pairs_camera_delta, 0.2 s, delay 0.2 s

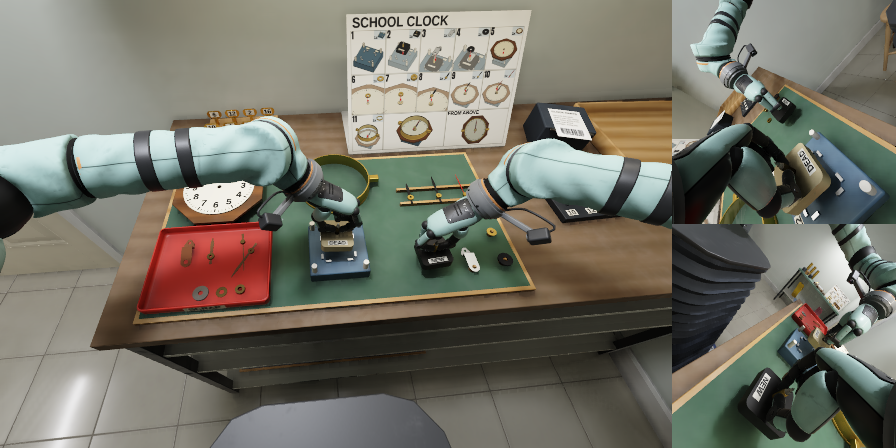R 174 44 535, -2 58 81, -100 6 -7, 0, tips 15 29 90, 16 44 92, 5 37 53. L 5 12 521, -1 58 82, -100 7 -6, 0, tips 15 -29 90, 16 -45 92, 6 -36 56. Base. Head -5 46. Camera 520, 1 -58 -81

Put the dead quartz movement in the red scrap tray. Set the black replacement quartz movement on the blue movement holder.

R: position x=+0 y=+0 z=+0 rotation rx=+0.0 ry=+0.0 rz=+0.0 thumb thumb_x=+1 thumb_y=+4 thumb_z=-2 index index_x=+0 index_y=-4 index_z=-3 middle middle_x=+0 middle_y=+0 middle_z=+0 | L: position x=-15 y=+3 z=-3 rotation rx=-0.1 ry=+0.4 rz=-0.3 thumb thumb_x=+0 thumb_y=-2 thumb_z=-1 index index_x=+0 index_y=+3 index_z=-1 middle middle_x=+0 middle_y=+0 middle_z=+1 | base forward=+0 left=+0 turn_left=+0.0
